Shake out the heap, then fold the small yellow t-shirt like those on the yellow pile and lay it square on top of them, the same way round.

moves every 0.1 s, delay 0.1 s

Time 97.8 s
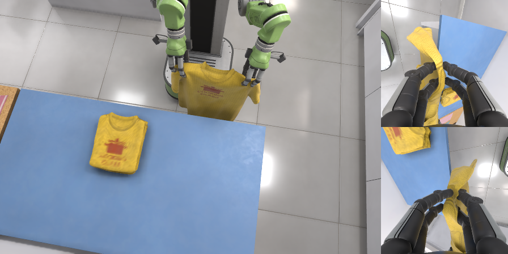C572 R490741386505589454527543586000t520510639i518519652m482506647r482493649e470734472 L554741375480588458496456410000t518501647i518487648m482493649r482506646e561735460

R499507497503499501500 L499507497502501498500
R498514493506499501500 L498514493505501497500
R497518490507499501500 L498517491506501497500
R497518490506499501500 L498517490506501496500
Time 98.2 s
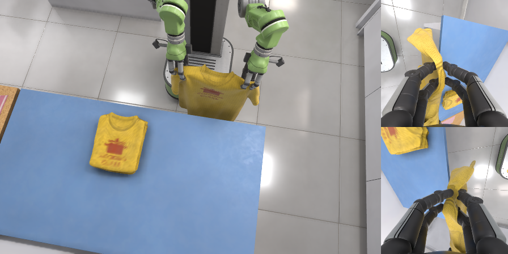C572 R490746383504592460525537589000t520509639i518518652m482505647r482493649e470733468 L554746372483591463494462408000t518501647i518487648m482493649r482506646e561735456

R498517491506499501500 L498517491506502496500
R499516492507498502500 L497517492506502496500
R498516492507498502500 L498516492506501496500
R498517491507499501500 L498516491506501497500
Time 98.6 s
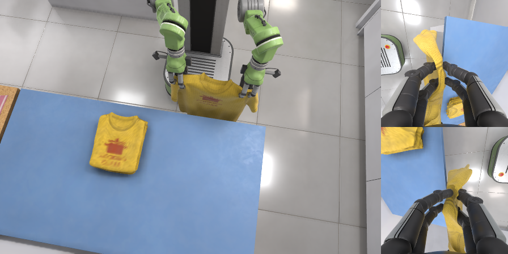C572 R489754379502596471522528593000t520510639i518518652m482505647r482493649e471732462 L553754368488596473490472405000t518501647i518487648m482493649r482506646e560734451

R498517491506499501500 L498517491506501497500
R498516492506499501500 L497516492505501497500
R498509496 L498509496503501498500
hold
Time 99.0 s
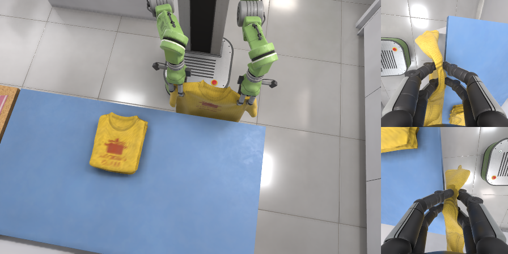C572 R488761375502598479521520596000t520510639i518518652m482505647r482493649e471731457 L552761364491598481487480403000t518501647i518487648m482493649r482506646e559734445

hold
hold
hold
R500500500
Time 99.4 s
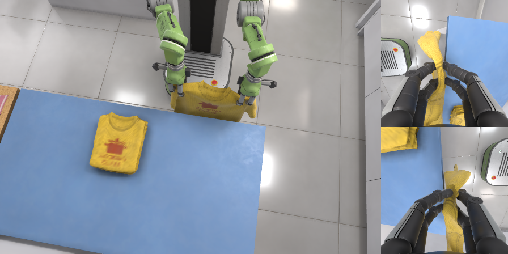C572 R488761376502598478521521596000t520509639i518518652m482505647r482493649e471731458 L552761364491598481487480403000t518501647i518487648m482493649r482506646e559734446

L500500499
hold
hold
hold
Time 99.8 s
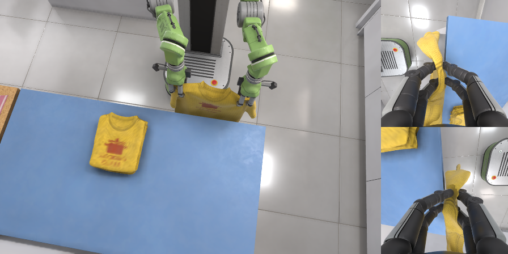C572 R488761375502598479521521596000t520510639i518518652m482505647r482493649e471731458 L552761364491598481487480403000t518501647i518487648m482493649r482506646e559734445

hold
B501500500
B508500500
B518500500
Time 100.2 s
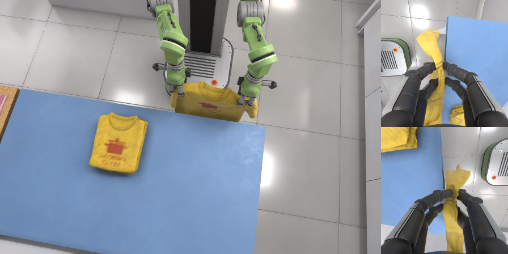C572 R488760375501598478521521595000t520509639i518518652m482505647r482493649e471731456 L552761363491598481487479403000t518501647i518487648m482493649r482506646e559734444

R499501498501500500500 L499501498 B528500500
B537500500
B544500500
R499500499 B548500500
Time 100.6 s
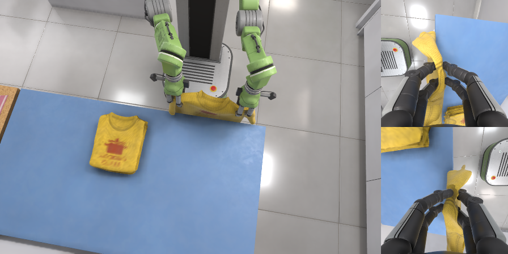C572 R486761359501598479521520596000t520510639i518518652m482506647r482493649e469731441 L550761348491598481487480403000t518501647i518487648m482493649r482506646e556734429

B550500500
B549500500
B546500500
B541500500
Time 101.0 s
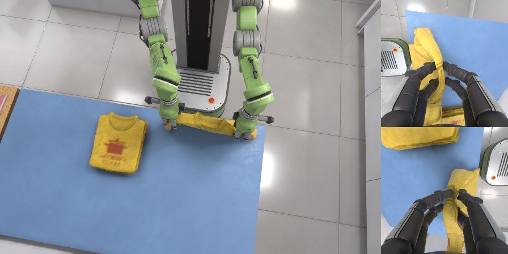C572 R482761338501598479521520596000t520509639i518518652m482506647r482493649e465731420 L546761326491598481487480403000t518501647i518487648m482493649r482506646e552734408

B534500500
B526500500
B516500500
hold
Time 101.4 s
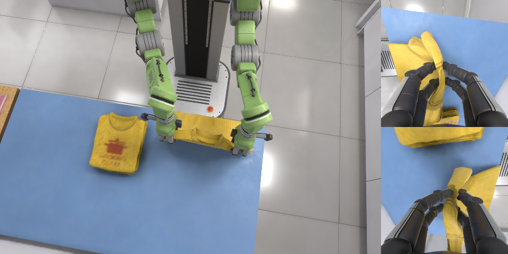C572 R480761326501598479521520596000t520510639i518518652m482506647r482493649e463731409 L544761314491598481487480403000t518501647i518487648m482493649r482506646e551734397

hold
B500500500
hold
hold
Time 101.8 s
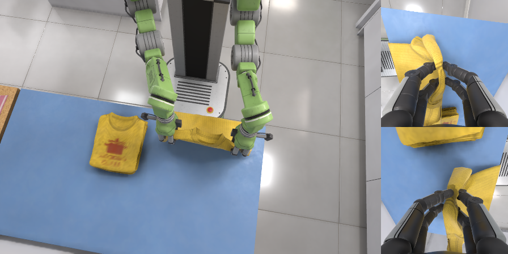C572 R480760327501598479521520596000t520510639i518518652m482506647r482493649e463731408 L544761316491598481487479403000t518501647i518487648m482493649r482506646e551734396

hold
hold
hold
hold
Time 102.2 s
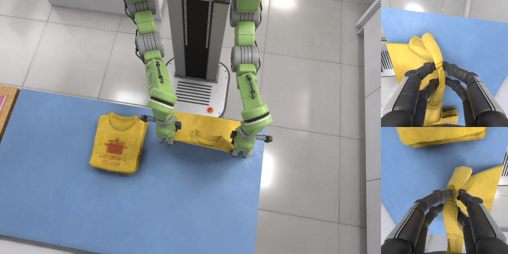C572 R480761326501598479521520596000t520509639i518518652m482506647r482493649e463731408 L544761314491598481487480403000t518501647i518487648m482493649r482506646e550734396

hold
hold
hold
hold
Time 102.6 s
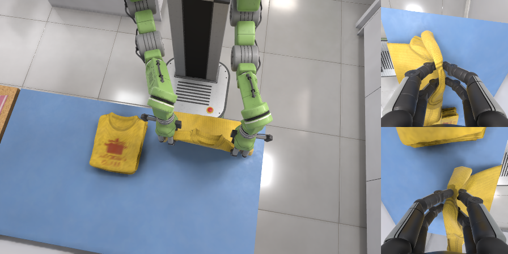C572 R480761326501598479521520596000t520510639i518518652m482506647r482493649e463731408 L544761315491598481487480403000t518501647i518487648m482493649r482506646e550734396

hold
hold
hold
hold
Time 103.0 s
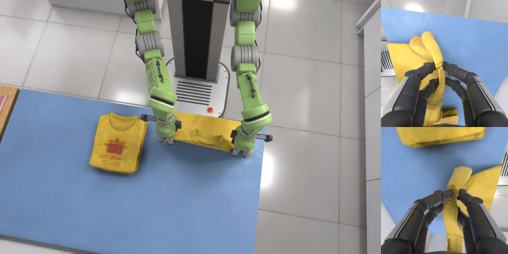C572 R480761326501598479521520596000t520509639i518518652m482506647r482493649e463731408 L544761315491598481487480403000t518501647i518487648m482493649r482506646e550734396

hold
hold
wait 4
B501500500
B507500500
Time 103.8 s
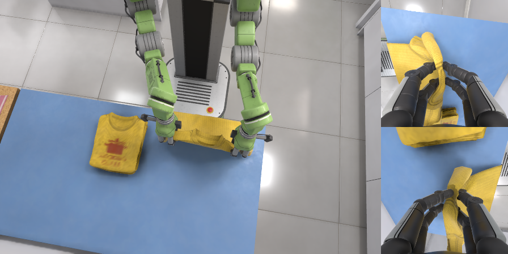C572 R480761326501598479521520596000t520510639i518518652m482506647r482493649e463731408 L544761315491598481487480403000t518501647i518487648m482493649r482506646e550734396

B516500500
B526500500
B535500500
B543500500
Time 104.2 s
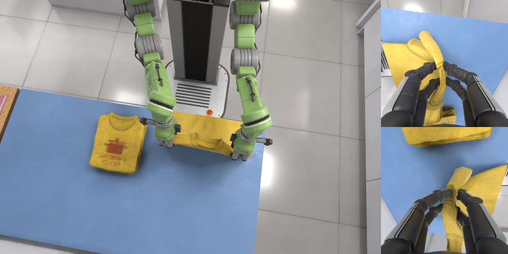C572 R479760319501598479521520596000t520509639i518518652m482506647r482493649e461731398 L543760307491598480487479403000t518501647i518487648m482493649r482506646e549734385

B547500501
B549500501
B551500500
B549500500
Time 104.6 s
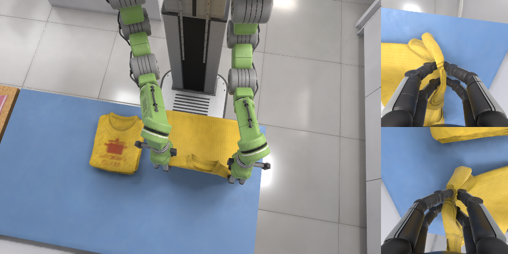C572 R475761297501598479521520596000t520510639i518518652m482506647r482493649e458731376 L539761286491598481487480403000t518501647i518487648m482493649r482506646e545734364

B545500500
B540500500
B532500500
B523500501
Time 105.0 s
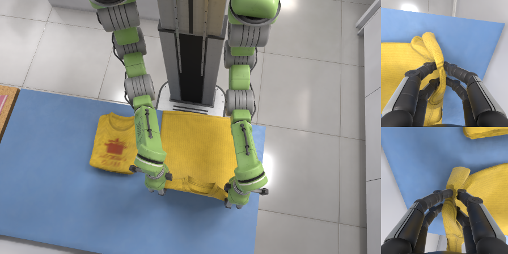C572 R472761278501598479521520596000t520509639i518518652m482505647r482493649e455731359 L536761267491598481487480403000t518501647i518487648m482493649r482506646e542734347

B514500500
hold
hold
hold
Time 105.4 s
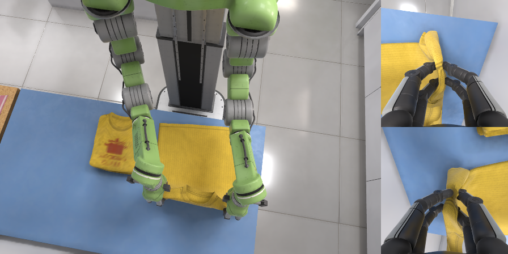C572 R472761274501598479521520596000t520510639i518518652m482506647r482493649e455731356 L536761262491598481487480403000t518501647i518487648m482493649r482506646e542734344

hold
hold
hold
hold
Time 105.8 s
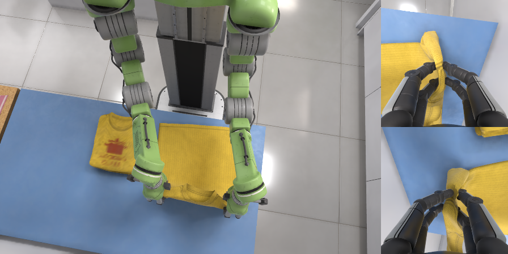C572 R472761274501598479521520596000t520509639i518518652m482505647r482493649e455731356 L536761262491598481487480403000t518501647i518487648m482493649r482506646e542734344

hold
hold
hold
hold
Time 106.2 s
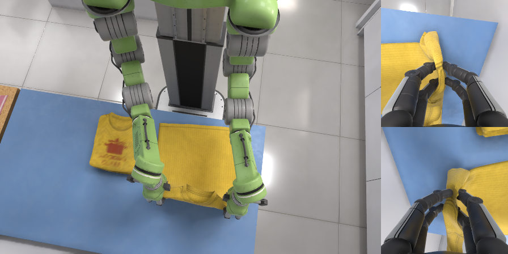C572 R472761274501598479521520596000t520509639i518518652m482506647r482493649e455731356 L536761262491598481487480403000t518501647i518487648m482493649r482506646e542734344

hold
hold
hold
hold
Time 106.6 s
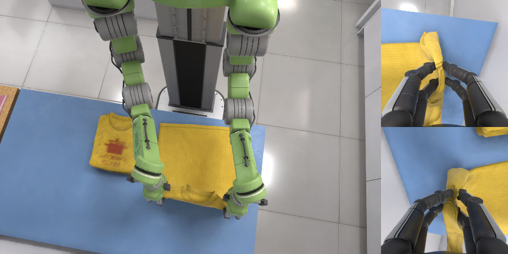C572 R472761274501598479521520596000t520510639i518518652m482506647r482493649e455731356 L536761262491598481487480403000t518501647i518487648m482493649r482506646e542734344

hold
hold
hold
hold
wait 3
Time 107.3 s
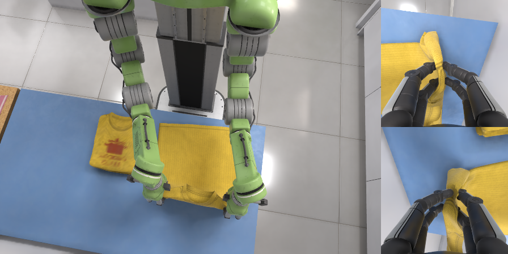C572 R472761274501598479521520596000t520510639i518518652m482506647r482493649e455731356 L536761262491598481487480403000t518501647i518487648m482493649r482506646e542734344

hold
hold
hold
R499505496501500500500 L499505496501500499500
R498511490503499500500 L498511491503501498500
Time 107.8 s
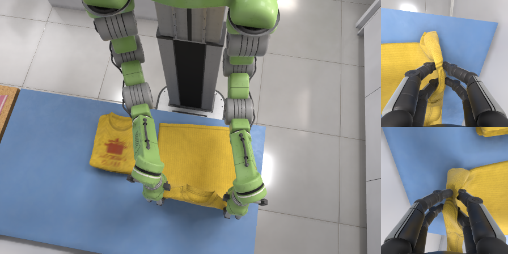C572 R472762273501598480521519596000t520509639i518518652m482505647r482493649e455731355 L536762262491598481487480403000t518501647i518487648m482493649r482506646e542734343

R498514487504499500500 L498514488504501498500
R498514487504500500500 L498514488503500499500
R499514488503500501500 L498513489503500499500
R499513489503499500500 L498513490503501498500
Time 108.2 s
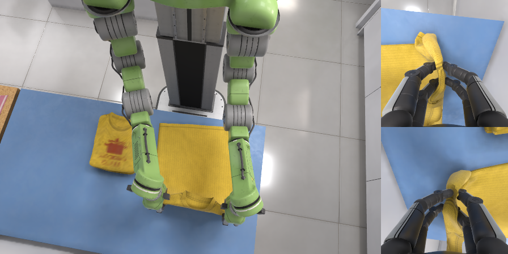C572 R471768267501599486520513597000t520510639i518518652m482506647r482493649e455729348 L535769256493599488486487402000t518501647i518487648m482493649r482506646e541733337

R499513490503499500500 L498513490502501498500
R498513489503499500500 L498513490502500498500
R498513488503499500500 L498513489503500498500
R498513488502500500500 L498513489503501498500
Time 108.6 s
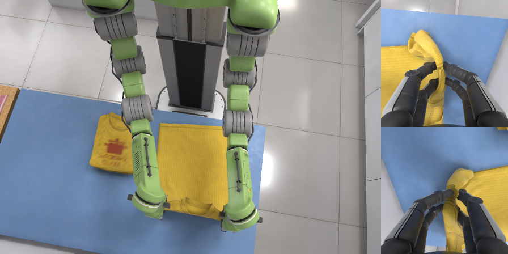C572 R470775262501600492518508598000t520509639i518518652m482505647r482493649e456727341 L534775251496600493485492401000t518501647i518487648m482493649r482506646e540732330

R498514490502500500500 L498513491
R498513493 L499513493501500499500
R499513494501499500500 L499513494501500499500
R499513494501499501500 L498513494501500499500
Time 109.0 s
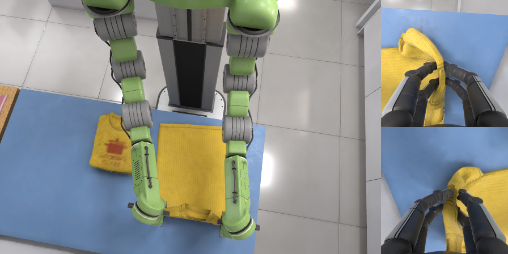C572 R470781257501600495518504598000t520510639i518518652m482506647r482493649e456725337 L534781247498600496484495401000t518501646i518487648m482493649r482506646e539732326

R499513493501500501500 L498513494501501499500
R499514494501500500500 L499513494501501499500
R499514493501500500500 L499514494501500499500
R499514493501500500500 L499513494501500499500
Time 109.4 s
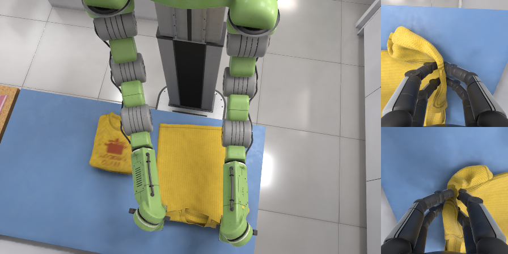C572 R470788254500600498518502598000t520510639i518518652m482506647r482493649e456723332 L533788244499600498483498401000t518501646i518487648m482493649r482506646e539731322

R498513494501499500500 L499513494
R498512495501499500500 L498512494501500499500
R499507497501500500500 L499507497
hold
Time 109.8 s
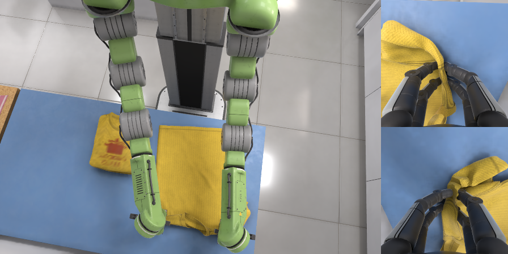C572 R469793251500600500517500599000t520509639i518518652m482505647r482493649e457719327 L533793241500600500483500401000t518501646i518487648m482493649r482506646e538729318

hold
hold
hold
L499499501
hold
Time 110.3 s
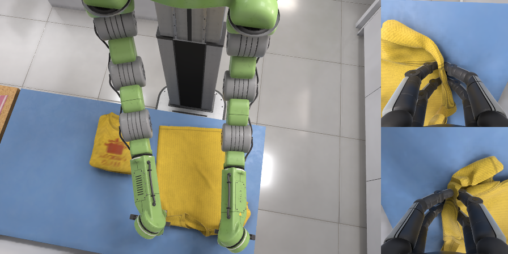C572 R469793251500600500517500599000t520510639i518518652m482506647r482493649e457719327 L533793241500600500483500401000t518501646i518487648m482493649r482506646e538729319

hold
L499498502
hold
L499499501
hold
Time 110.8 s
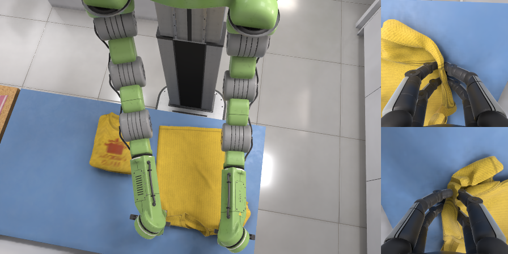C572 R469793251500600500517500599000t520509639i518518652m482506647r482493649e457719327 L533793241500600500483500401000t518501646i518487648m482493649r482506646e538729319

Rt499505499i500455474m500469481r500534478 Lt500480488i500535480m500535477r500473484
Rt499491503i500476486m500490492r500513490 Lt500499496i500516491m500513490r500492494
Rt499471507i500502493m500515499r500487497 Lt500521500i500492497m500486497r500516500
Rt499465508i500513495m500525500r500477498 Lt500527500i500483498m500476497r500524501
Rt499469505i500519497m500528501r500474499 Lt500529501i500477500m500474498r500528502
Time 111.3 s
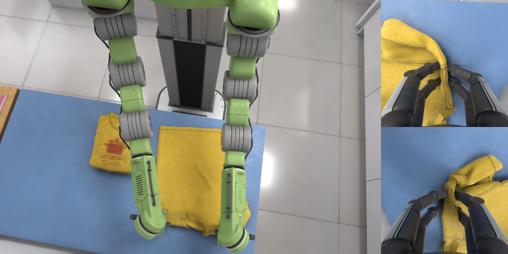C572 R469793251500600500517500599015t519486645i518517646m482515645r482485646e457719327 L533793241500600500483500401018t518517646i518484645m482485646r482516645e538729319

Rt499483500i500515500m500517501r500483500 Lt500515500i500485501m500483500r500517501
R499499502t500494499i500506500m500506500r500494500 Lt500504500i500494500m500494500r500506500
Rt500498500 Lm500500501
Li500501500r500498500
R500499502t500500501m500499500 L499500501
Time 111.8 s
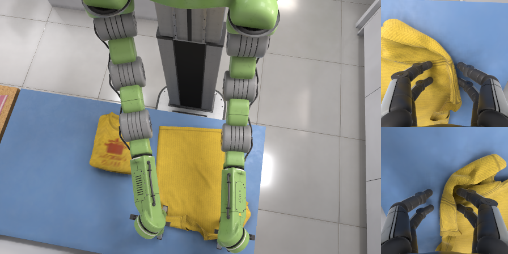C572 R469793251500600500517500599046t518469646i518531646m482531646r482469646e457719327 L533793241500600500483500401046t518531646i518469646m482469646r482532646e538729319

hold
hold
R499500502 L500499502
hold
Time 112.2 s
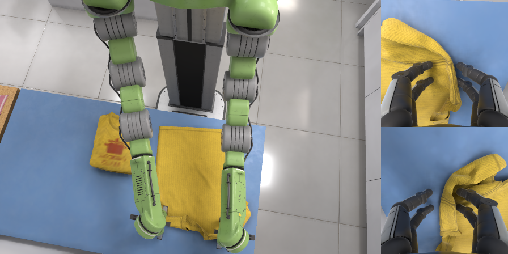C572 R469794251500600500517500599046t518469647i518531646m482531646r482469646e457719327 L533793241500600500483500401045t518531646i518470646m482469647r482530646e538729319

R499499499498500500500 L500499499499500501500
R498498493494501499500 L499499495497500502500
R498497488492502499500 L499498492496500502500
R497496487492502499500 L499497491496499502500
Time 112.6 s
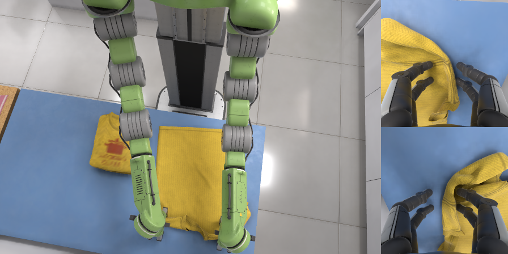C572 R469793247501600494519506598046t518470647i518531646m482531646r482469646e456721328 L533793239498600497483496401045t518531646i518470646m482469647r482530646e538729318

R497496487491501498500 L499497491496499502500
R497498487491501499500 L499498491495499502500
R498498487491502499500 L499498491495499502500
R498497487491502499500i500499500 L499497491495499502500
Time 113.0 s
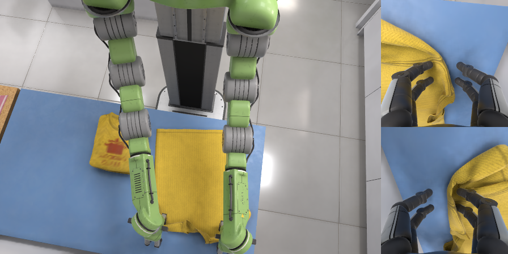C572 R468792241502598481521518596046t518470647i518531646m482531646r482469646e455723329 L532793234495599491485490402045t518531646i518470646m482469647r482530646e539729317

R497497488491501499500 L499497491495500502500
R497497488491501499500 L499498491496500502500
R497493489493501499500 L500494492496499502500
R496485493495501499500 L501486492495499502500
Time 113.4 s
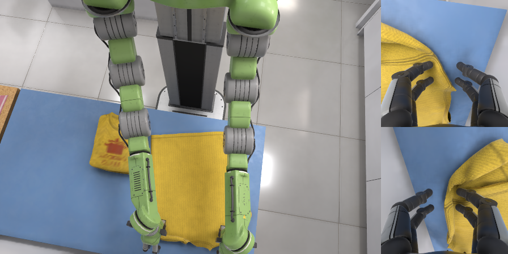C572 R467791234503595470523529593045t518470647i518531646m482531646r482469646e454726330 L532792229492598484486483402045t518531646i518470646m482469647r482530646e540728317

R495479496 L502480492495499502500
R494478498498501499500 L503479494496499502500
R491476502499500500500 L505477498
R486475511502499501500 L509474504
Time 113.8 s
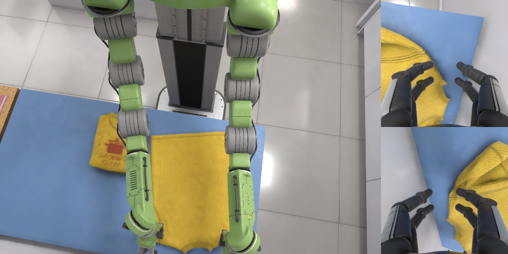C572 R464781233503594466524532592045t518470647i518530646m482531646r482469646e453725331 L534783226490597479488478403045t518531646i518470646m482470647r482530646e541727317

R482473517504499501500 L512471509501500499500
R481473519505499500500 L513470511502500499500
R480473519505499500500 L512470511503501499500
R480473518505500501500 L512471510503501499500
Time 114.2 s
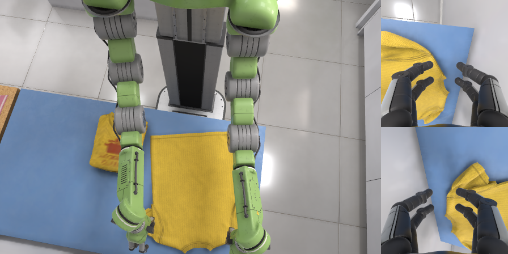C572 R456770240503596472522527594045t518470647i518530646m482531646r482469646e449725334 L539770229491598481487480403045t518531646i518470646m482470647r482530646e544724318

R480473518505500501500 L513471510503500499500
R481472518506499501500 L513471510503500499500
R485479515 L510477508502501499500
R492490508 L504489505
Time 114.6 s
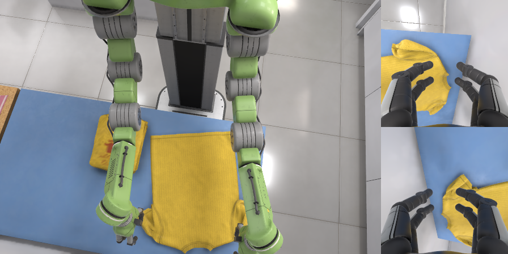C572 R449759247502597477521522595045t518470647i518530646m482531646r482469646e446722335 L545759233492598483486482402045t518531646i518470646m482470647r482530646e546720317

R498498503502500500500
L499499501
hold
B500499502
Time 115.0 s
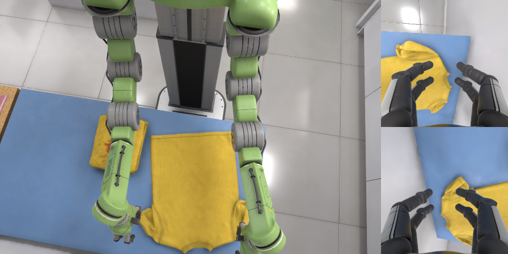C572 R448759248502598479521520596045t518470647i518530646m482531646r482469646e446721335 L545758233492598484486483402045t518531646i518470646m482470647r482530646e546719317

B498494509
B496488520
B494482530
B492476539
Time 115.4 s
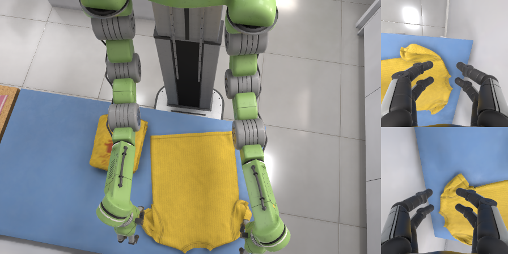C572 R453759247503598479516520597045t518470647i518530646m482531646r482469646e446721335 L551758238493598484492483402045t518531646i518470646m482470647r482530646e546719322

B491470548
B490465557
B489461564
B488458569
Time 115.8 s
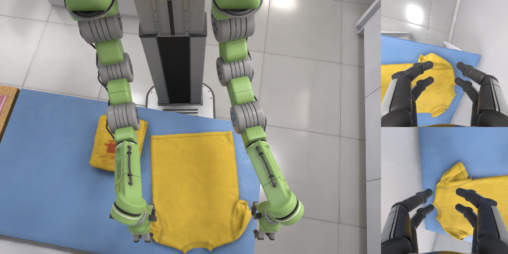C572 R467759249507598480500520598045t518470647i518530646m482531646r482469646e445721333 L564758256496598483508483402045t518531646i518470646m482470647r482530646e546719338

L499499501 B488455573
B487453577
B487452579
B487451580
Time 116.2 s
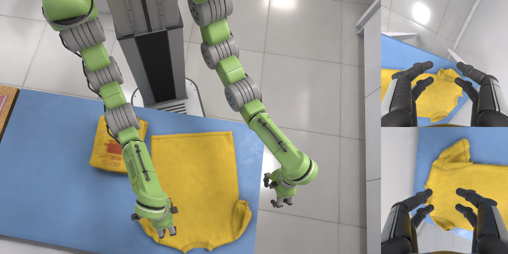C572 R485758254511598482477520595045t518470647i518530646m482531646r482469646e444721331 L578758284500598482531483406045t518531646i518470646m482470647r482530646e542719359

B487452578
B487454575
B488456572
B489459567
